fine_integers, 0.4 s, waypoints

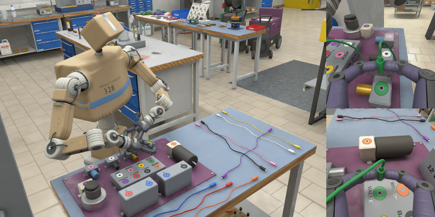R 428 -213 105, 56 67 -49, 77 -64 1, 7, tips 0 -12 130, 0 12 131. L 265 -197 102, -33 -89 -32, -94 34 0, 6, tips 0 12 129, 0 -11 130. Base. Camera 995 -1267 906, -39 81 -44, 91 41 -4
42830,-21270,10470,-21712,-10207,-12725,694,0,-1175,12957,0,1179,13087,26477,-19716,10236,11379,-16298,8139,602,0,1171,12865,0,-1092,13009,0,0,0

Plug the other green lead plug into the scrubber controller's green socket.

42581,-21698,9535,-21804,-10199,-12562,0,0,1176,11033,0,-2268,9891,26294,-20095,9212,11479,-16378,8141,0,0,-936,11355,0,2301,9710,-4,-5,0
